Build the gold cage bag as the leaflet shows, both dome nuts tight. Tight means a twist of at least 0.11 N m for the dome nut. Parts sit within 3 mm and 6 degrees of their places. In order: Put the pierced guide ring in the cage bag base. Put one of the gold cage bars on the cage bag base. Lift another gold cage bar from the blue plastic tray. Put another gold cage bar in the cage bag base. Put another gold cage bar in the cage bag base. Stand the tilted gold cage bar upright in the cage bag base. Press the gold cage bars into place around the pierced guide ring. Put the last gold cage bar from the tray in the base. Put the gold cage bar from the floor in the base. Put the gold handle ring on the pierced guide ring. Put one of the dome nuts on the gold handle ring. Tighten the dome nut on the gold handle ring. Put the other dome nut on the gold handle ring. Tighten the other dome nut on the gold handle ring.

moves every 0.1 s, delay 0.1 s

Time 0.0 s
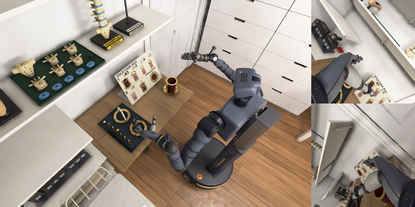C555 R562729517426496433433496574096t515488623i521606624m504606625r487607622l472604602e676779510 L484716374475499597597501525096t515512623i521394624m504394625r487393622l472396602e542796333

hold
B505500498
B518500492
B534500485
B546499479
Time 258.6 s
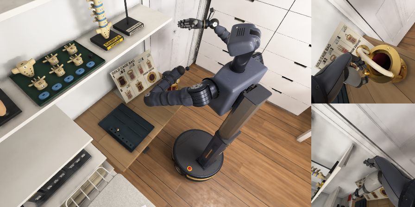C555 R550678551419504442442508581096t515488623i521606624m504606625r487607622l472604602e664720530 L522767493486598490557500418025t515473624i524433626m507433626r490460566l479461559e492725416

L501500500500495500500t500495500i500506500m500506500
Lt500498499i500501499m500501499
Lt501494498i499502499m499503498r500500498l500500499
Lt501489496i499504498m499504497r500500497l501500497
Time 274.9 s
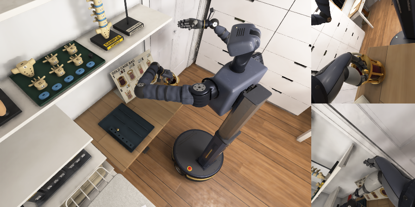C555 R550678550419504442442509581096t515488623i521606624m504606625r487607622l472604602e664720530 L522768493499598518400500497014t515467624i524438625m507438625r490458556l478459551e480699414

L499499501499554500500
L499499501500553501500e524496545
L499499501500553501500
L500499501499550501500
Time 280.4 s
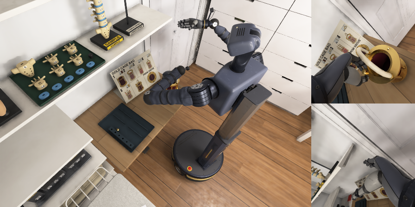C555 R550678551419504442442509581096t515488623i521606624m504606625r487607622l472604602e664720530 L523768494486598489560500420018t515469625i524436626m506437626r490460566l479461560e491724418

Lt501492497i499503498m500503498r500500499l500499499
L500500500500503500500t501487495i499504498m500505497r500500497l501500497
L500500500500515500500t501486496i499505499
L500499499500530500500r500500497l501500497e482483478
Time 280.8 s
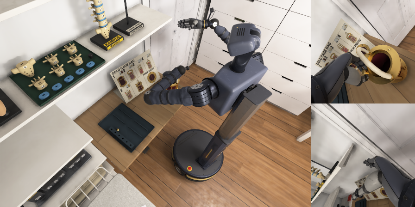C555 R550678551419504442442509581096t515488623i521606624m504606625r487607622l472604602e664720530 L523768494486598489560499420015t515468624i523439624m506438625r490460565l479461558e491724418

L500499498500544500500m500506498r500500497l501500497
L500500498501552499500
L500500498501552499500r500500497l500500498e480469471
L500500498500548499500e483463484
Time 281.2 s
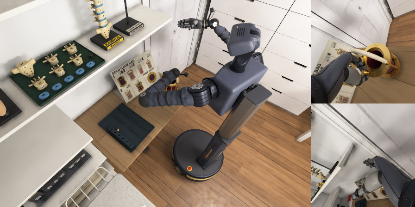C555 R550678551419504442442508581096t515488623i521606624m504606625r487607622l472604602e664720530 L523768494482598498506499400014t515467624i523439625m506438625r491460561l480461555e483715406

L499500499500543499500i500505498r499500497l500499498
L499500500500538499500
L499500500500535499500
L499500500500534499500i499504499r500499499l500499499
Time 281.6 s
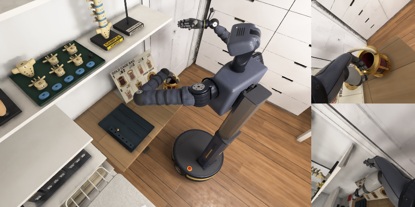C555 R550678551419504442442509581096t515488623i521606624m504606625r487607622l472604602e664720530 L522768493484598509445499417014t516467625i524440625m506438625r490460558l479460552e478702402

L499500500500534499500
L499500500500535499500e502499513
L500500501500537500500r500499499l500499499
L500500501500544500500
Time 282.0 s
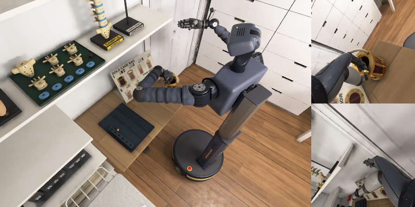C555 R550678550419504442442508581096t515488623i521606624m504606625r487607622l472604602e664720530 L522768493491598516411499453014t516467624i524439625m506438625r490459557l479459552e478699406

L500500501500552499500e513508538
L500500501499557499500t499488496m500505498r500498499
L500499501499558500500
L501499502499558500500e526498552
